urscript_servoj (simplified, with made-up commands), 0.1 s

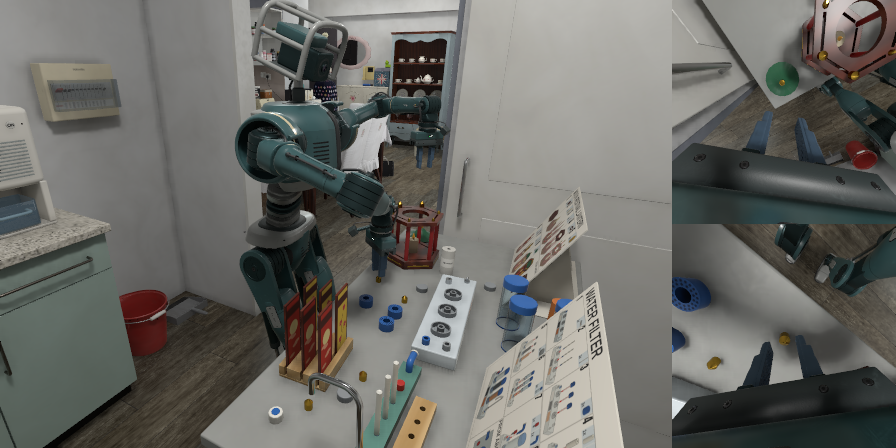R joints 81 22 -114 115 70 -69 55, 316 -50 862, 0 0 -100, -68 73 0, 33. L joints 130 76 -119 120 -77 95 -8, 360 341 1112, 0 0 -100, -76 -65 0, 33. Torso joints 465. Base. Camera 592 -1092 1436, -35 86 -37, 93 38 1
right: servoj([1.4096, 0.3822, -1.9962, 2.0021, 1.2166, -1.2042, 0.9675])
right: rq_move(179)
left: servoj([2.2743, 1.3297, -2.0751, 2.0960, -1.3446, 1.6516, -0.1334])
left: rq_move(179)
set_torso([0.465])
set_base([0.000, 0.000, 0.0000])

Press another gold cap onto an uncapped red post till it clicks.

right: servoj([1.3724, 0.3679, -2.0165, 1.9683, 1.1658, -1.1823, 0.9744])
